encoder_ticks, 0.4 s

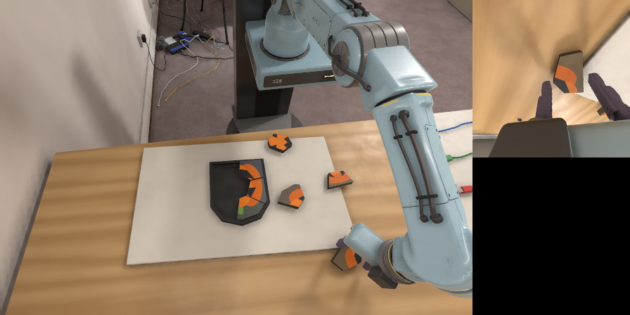R joints -2 75 0 35 -33 93 23, 752 6 34, -14 -8 -99, -73 -66 15, 53. Torso joints 477. Base. Camera 810 -260 575, -53 6 -84, 13 99 -1
2031,2898,2053,2451,1677,3108,2311,53,477,0,0,2048

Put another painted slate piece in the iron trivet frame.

2034,2897,2056,2475,1686,3078,2325,53,477,0,0,2048
